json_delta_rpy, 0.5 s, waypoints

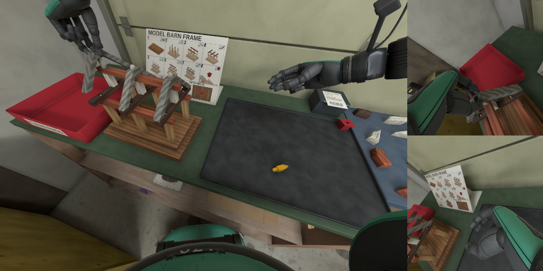R 477 -251 232, 0 87 -49, 94 -16 -29, 30, tips 15 25 125, 24 69 126, 6 69 125, -10 40 66, -21 39 59. L 594 262 294, 1 4 -100, -45 -89 -4, 15, tips 15 -35 126, 21 -65 128, 3 -65 128, -10 -40 67, -22 -39 59. Base. Camera 136 -7 447, 62 -6 -78, -9 -100 1

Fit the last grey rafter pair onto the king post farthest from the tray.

{"right": {"position": {"x": -0.1, "y": 0.0, "z": 0.1}, "thumb": {"thumb_x": -0.1, "thumb_y": 0.1, "thumb_z": 0.0}, "index": {"index_x": -0.4, "index_y": 0.1, "index_z": 0.0}, "middle": {"middle_x": -0.6, "middle_y": 0.3, "middle_z": 0.2}, "ring": {"ring_x": 0.0, "ring_y": 0.0, "ring_z": 0.1}, "little": {"little_x": -0.6, "little_y": -0.3, "little_z": 0.1}}, "left": {"position": {"x": 0.1, "y": -0.2, "z": -8.8}, "grip": 0.01, "thumb": {"thumb_x": 0.5, "thumb_y": -19.6, "thumb_z": -6.4}, "index": {"index_x": -0.4, "index_y": 8.9, "index_z": -2.1}, "middle": {"middle_x": 1.1, "middle_y": 9.2, "middle_z": -3.5}, "ring": {"ring_x": 0.0, "ring_y": 0.0, "ring_z": 0.1}, "little": {"little_x": 0.2, "little_y": 0.0, "little_z": 0.0}}, "base": {"forward": -0.1, "left": -0.1, "turn_left": 0.0}}
